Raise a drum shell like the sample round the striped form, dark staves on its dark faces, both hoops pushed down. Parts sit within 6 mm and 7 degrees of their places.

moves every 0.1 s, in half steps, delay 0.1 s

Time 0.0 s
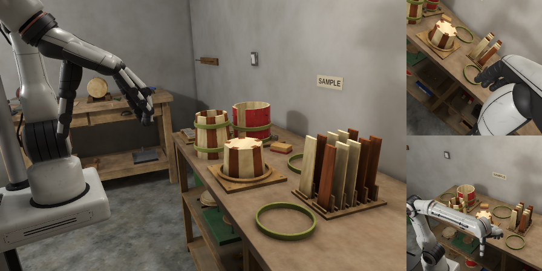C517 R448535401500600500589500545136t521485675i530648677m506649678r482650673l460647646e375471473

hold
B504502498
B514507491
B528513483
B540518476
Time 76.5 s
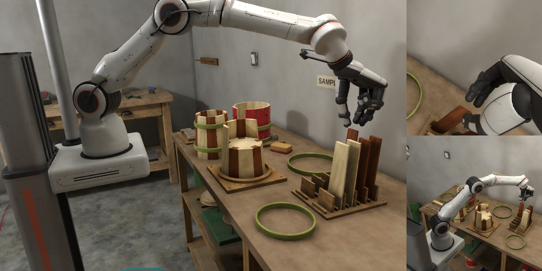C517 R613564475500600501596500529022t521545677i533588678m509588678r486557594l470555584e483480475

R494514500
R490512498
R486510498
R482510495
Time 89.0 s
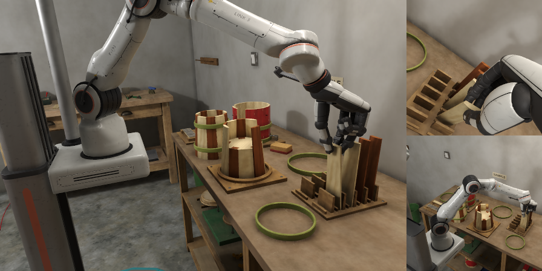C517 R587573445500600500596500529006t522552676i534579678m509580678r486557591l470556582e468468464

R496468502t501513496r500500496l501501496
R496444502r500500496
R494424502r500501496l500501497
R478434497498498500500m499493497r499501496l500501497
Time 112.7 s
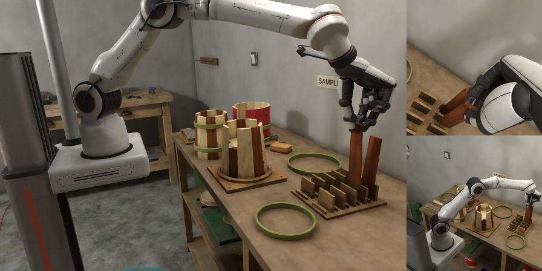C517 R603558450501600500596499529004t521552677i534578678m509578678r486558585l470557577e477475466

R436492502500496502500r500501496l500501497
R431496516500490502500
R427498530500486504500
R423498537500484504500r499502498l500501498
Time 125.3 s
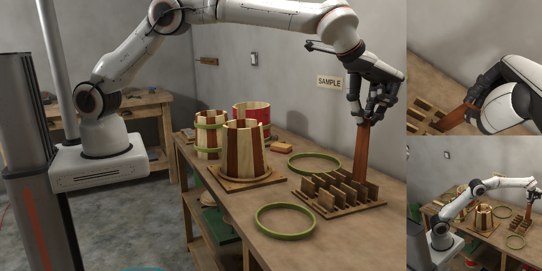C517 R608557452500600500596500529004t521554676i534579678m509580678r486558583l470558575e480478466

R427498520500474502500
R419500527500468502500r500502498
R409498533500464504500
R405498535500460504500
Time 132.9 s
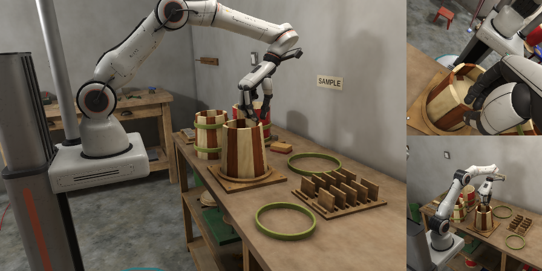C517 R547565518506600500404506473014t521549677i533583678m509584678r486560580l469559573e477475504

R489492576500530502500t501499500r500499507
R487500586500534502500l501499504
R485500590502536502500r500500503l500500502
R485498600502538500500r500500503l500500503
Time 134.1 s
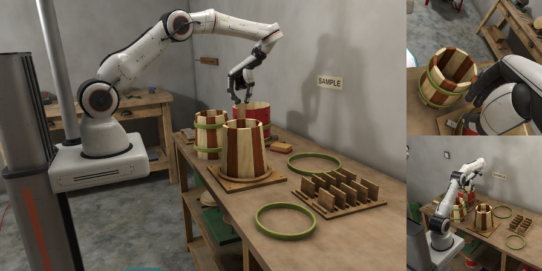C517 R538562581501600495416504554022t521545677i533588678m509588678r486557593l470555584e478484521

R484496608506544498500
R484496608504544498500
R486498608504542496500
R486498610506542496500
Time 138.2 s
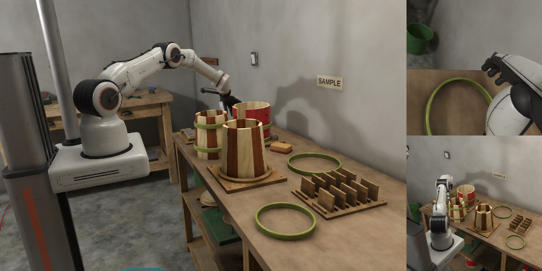C517 R527610667500600500540500592136t518453655i530679652m507678654r480675650l457656638e464508555

Rt503497496l501512487
Rl502506493
R498502498t500503502i500496505m500496505r500496504l502498503
R496518498t500509507i500490510m500489511r500491510l504491511
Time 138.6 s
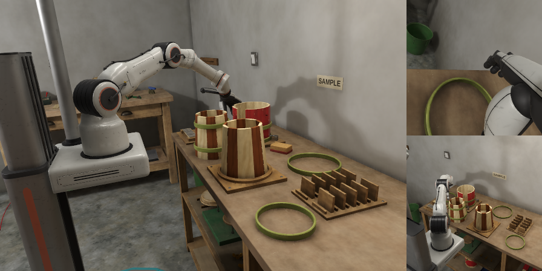C517 R527610667500600500540500592136t522448649i530685647m506685649r482685643l455679616e463508555

R494534498t500511511i500488512m500488512r500489512l502495506
R494536498t500503504i500499500m500500499r500494506l501498502
R496528498t500500499i500500501m500501500l500499501
R498520498t500502502i500497503m500498502r500498502
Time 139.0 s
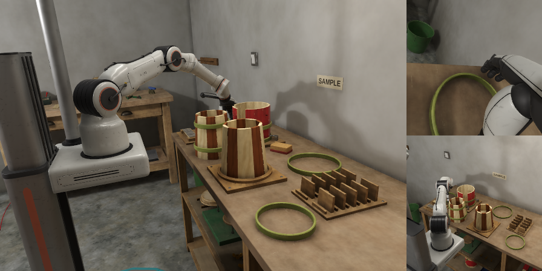C517 R526618667499600500540500592136t522456658i530676656m506676657r482675654l459670628e464512556

R500514498t500505503i500497502m500498502
R500506498t500508505i500496502m500497501l500501499
Rt500501502i500498502m500498502
R498496498t500500501i500500501m500499501
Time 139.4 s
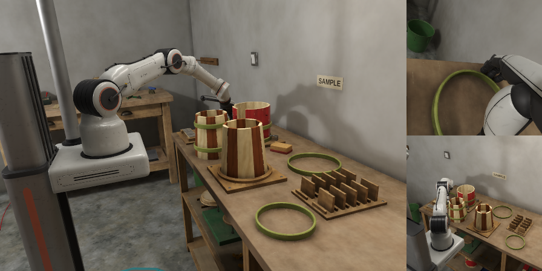C517 R526621667499600500540500592136t522461661i530673659m506674659r483673656l459668630e464514557

Rt500501500i500498501m500499501
Rt500497498i500500501r500498502l500498502
Rt500504502i500494505m500494505r500493506l501493507
Rt500509506i500489509m500489510r500488509l501494506
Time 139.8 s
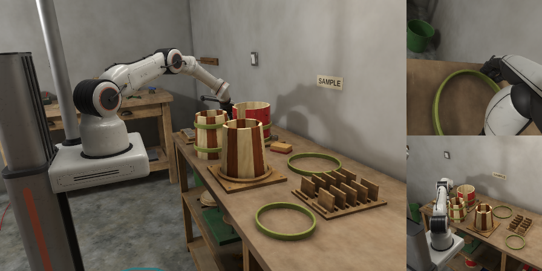C517 R526621667500600500540500592136t522460661i530672661m506673661r483672657l460667630e464514557

Rt500511506i500488509m500489509r500494505l500494505
Rt500505504i500500499m499500500r500497502
Rt500499499i500499499m500501497
Rt500504502i500496500m500499497
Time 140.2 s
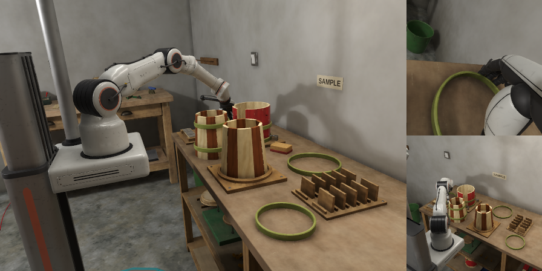C517 R526620667500600500540500592136t522466665i530666666m506667667r483664664l461657639e464514557

Rt500508503i499493503m500496500
hold
Rt500513505i499490506m500492505r500495503l500499500
Rr500495504
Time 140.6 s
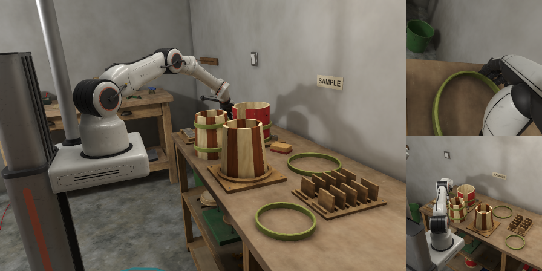C517 R526620667500600500540500592136t522468666i530664666m505666665r483664664l461656640e464514557

Rt500513504i500489505r500496502l499500500
Ri500489504m500493503r500497501l499502499
Rr500496501
Rm500492503r500497501
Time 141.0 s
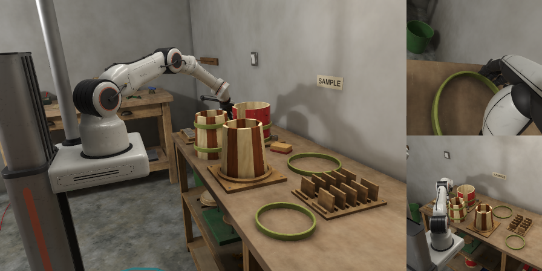C517 R526620667500600501540499592136t523470666i530664667m506666668r482662666l461653642e464514556

R498498496t496511504i500488505r500496501
R498488496
R498466496
R498432498500498500500
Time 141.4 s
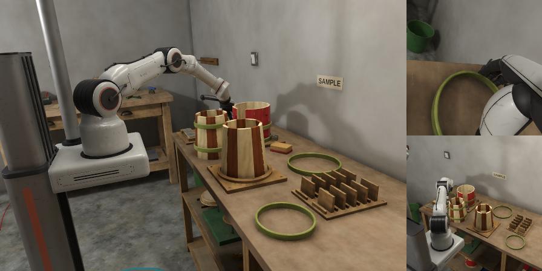C517 R526619667500600500540500592136t523470667i530664667m506666668r482662666l460654641e464513556

R500404498500494500500
R500390498500488500500
R498388498500482500500
R498386496498476500500
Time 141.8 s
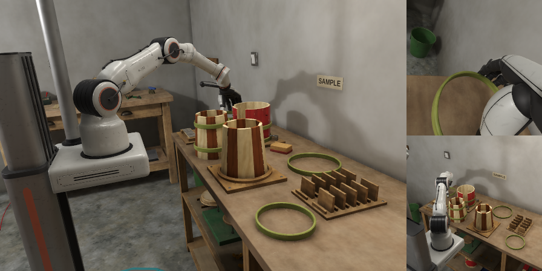C517 R526598667500600501533499594136t522470667i530664667m506666668r482662666l460654641e463504554

R500386492498472502500t497510503i499488505m501492502r501496501
R503392482500468502500
R501400464500466502500
R500408440500466502500
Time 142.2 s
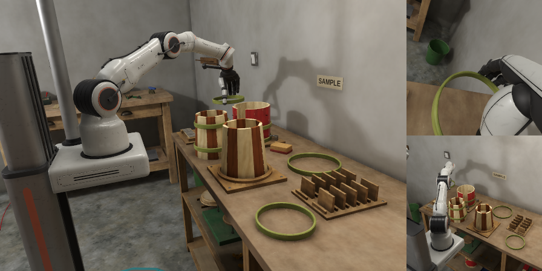C517 R526575665501600500511500599136t522470667i530665668m506666668r482662665l460654641e464499550

R501424420500466502500
R501448408500470502500
R501470406498476502500
R501488404498480504500
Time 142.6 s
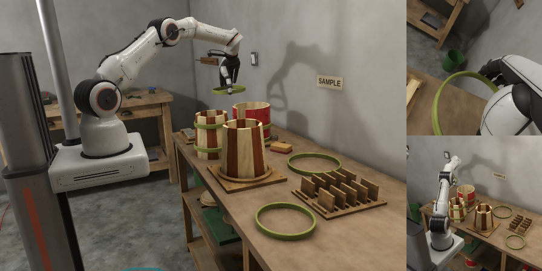C517 R527561648501600501487499599136t522470667i530665668m506666668r482662665l460654641e465487541

R501498402498482504500r502495502
R504502394498482502500
R502502388498482502500
R502502384498480502500
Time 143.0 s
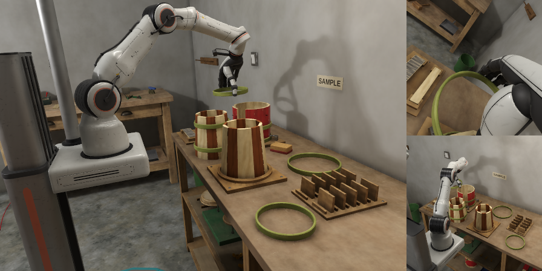C517 R527561626501600501473499596136t522470667i530665668m506666668r482662666l460654641e464477530

R502502384498480502500
R502504382496480502500t497509503i498488504m500492502r501494502
R502504382496480504500
R502502382498480502500
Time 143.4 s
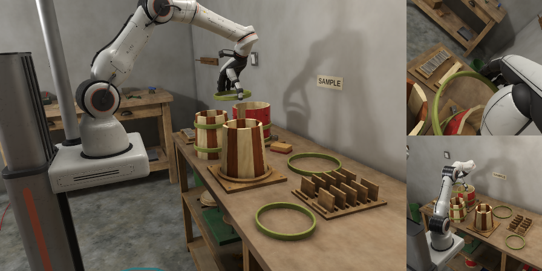C517 R528561602501600501459499591136t522470667i530664668m506666668r482662666l460654641e463469519

R502502382498480502500
R502502382496478502500
R504504382496478502500
R504504384498480502500r502493503
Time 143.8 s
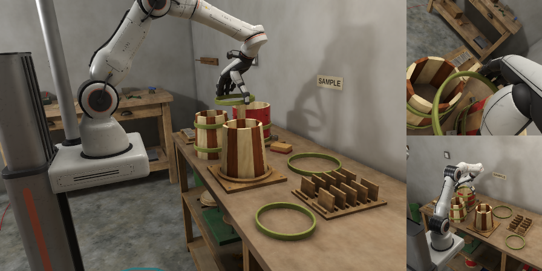C517 R529562577501600501445499583136t521470667i530664667m506666668r482661666l460654641e463465510

R502504384498482502500
R502502382496480502500
R502502384496480502500m500493502r502492503
R502504384498480502500
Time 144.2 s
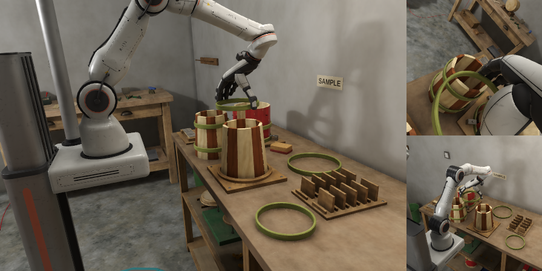C517 R530563552500600502433499574136t522470667i530664667m506666668r482661666l460654641e463463502

R502504384498480502500
R502504382496480502500
R502504384496480502500
R501502396498482500500
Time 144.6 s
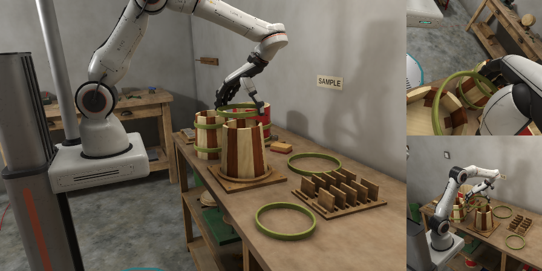C517 R530564527499600502422499563136t522470667i530664667m506666668r482661667l460654641e465462495

R501502410498484500500
R500502436496488500500
R501502464496494500500
R499500484
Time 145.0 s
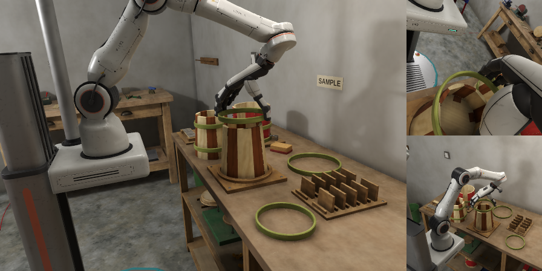C517 R531564510500600501416499554136t522470667i530664667m506666668r482661667l460654641e466463489

hold
hold
hold
hold
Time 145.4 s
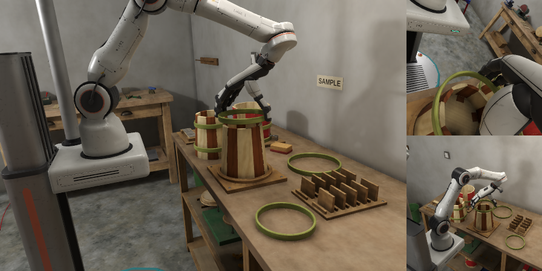C517 R531564509500600500416499554136t522470667i530664667m506666668r482661667l460654641e466463489

hold
R498500502
hold
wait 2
R494514498504500500500
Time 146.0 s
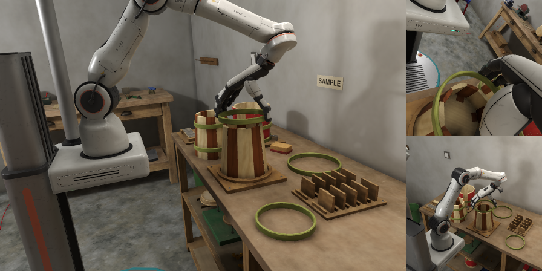C517 R531564509499600500416499554136t522470667i530664667m506666668r482661667l460654641e466463489

R492530498
R494538498504500498500t497508502r501491503
R496538500
R498544498502500498500
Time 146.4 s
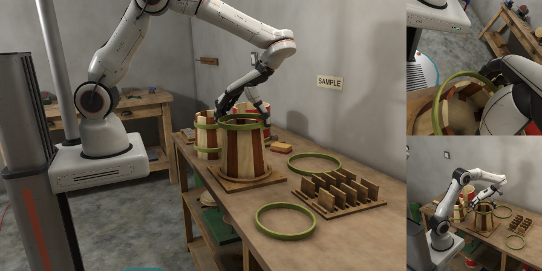C517 R530570509500600503416498554136t522470667i530664667m506666668r482661667l460654641e468464489

R498548498506500496500
R496538496512500492500
R496524494518500487500
R496510494525500485500
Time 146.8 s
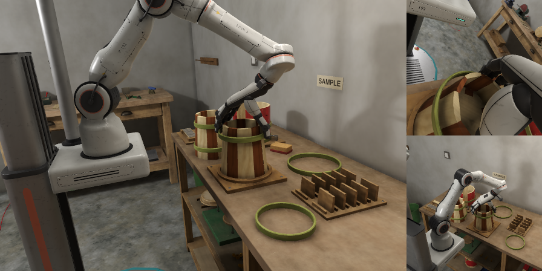C517 R530580509502600508416498554136t523470667i530664667m506666668r482661667l460654641e470466488

R496504492529500483500
R496504492531500481500t495508502i499488505r502491503
R496504494531500481500
R494506494533500481500
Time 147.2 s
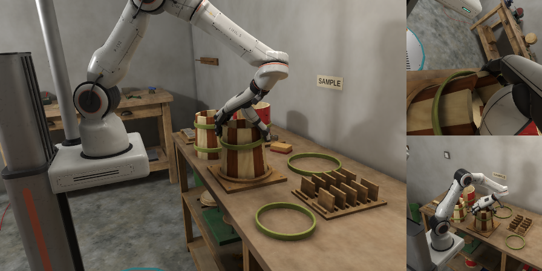C517 R531582509515595528416498554136t523470667i530664667m506666668r482661667l460654641e466463483

R492508494533500481500
R494506494533500481500
R494508494533500481500
R492508494535500479500
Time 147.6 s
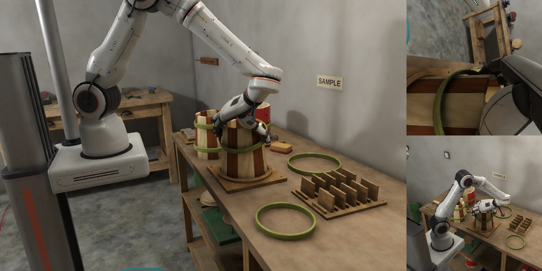C517 R530583509528582550416496553136t522470667i529665667m506666668r482661667l460654641e465463477

R490510496537500477500
R490510496541500477500
R490508494543498475500i499486505m500492502r501499501
R490510494547500472500t500508502m501496501r499503500
